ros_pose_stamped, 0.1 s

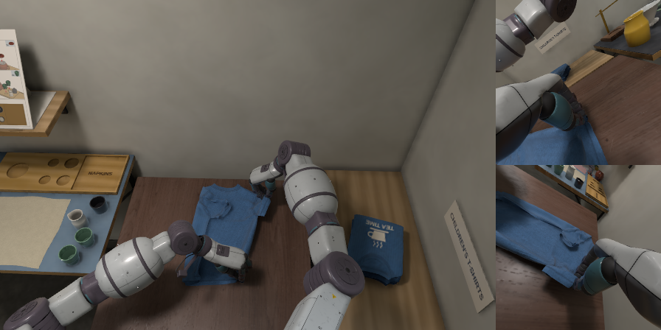R 894 -378 76, -4 -11 -99, 39 91 -12, 0, tips 21 49 154, 28 68 154, 4 58 153. L 603 -254 48, -3 -22 -98, 16 96 -22, 0, tips 21 -49 154, 30 -64 155, 5 -62 154. Base. Camera 55 -253 1218, 66 -5 -75, -10 -100 -2
right_pose: {position: {x: 0.8937, y: -0.3775, z: 0.0760}, orientation: {x: -0.201, y: -0.978, z: 0.060, w: 0.008}}
right_gripper: {position: 0.0000}
right_thumb: {thumb_x: 0.0215, thumb_y: 0.0491, thumb_z: 0.1538}
right_index: {index_x: 0.0279, index_y: 0.0677, index_z: 0.1545}
right_middle: {middle_x: 0.0039, middle_y: 0.0582, middle_z: 0.1532}
left_pose: {position: {x: 0.6027, y: -0.2543, z: 0.0482}, orientation: {x: -0.079, y: -0.991, z: 0.111, w: 0.006}}
left_gripper: {position: 0.0000}
left_thumb: {thumb_x: 0.0207, thumb_y: -0.0486, thumb_z: 0.1538}
left_index: {index_x: 0.0305, index_y: -0.0640, index_z: 0.1553}
left_middle: {middle_x: 0.0053, middle_y: -0.0616, middle_z: 0.1543}
base: {forward: 0.0000, left: 0.0000, turn_left: 0.000}

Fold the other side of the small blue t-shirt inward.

right_pose: {position: {x: 0.8968, y: -0.3593, z: 0.0872}, orientation: {x: -0.192, y: -0.977, z: 0.096, w: 0.016}}
right_thumb: {thumb_x: 0.0251, thumb_y: 0.0830, thumb_z: 0.1382}
right_index: {index_x: 0.0288, index_y: 0.0460, index_z: 0.1447}
right_middle: {middle_x: 0.0066, middle_y: 0.0502, middle_z: 0.1479}
left_pose: {position: {x: 0.6046, y: -0.2454, z: 0.0527}, orientation: {x: -0.079, y: -0.985, z: 0.154, w: 0.007}}
left_gripper: {position: 0.0004}
left_thumb: {thumb_x: 0.0257, thumb_y: -0.0838, thumb_z: 0.1382}
left_index: {index_x: 0.0282, index_y: -0.0406, index_z: 0.1443}
left_middle: {middle_x: 0.0066, middle_y: -0.0515, middle_z: 0.1489}
base: {forward: -0.0002, left: 0.0000, turn_left: 0.000}
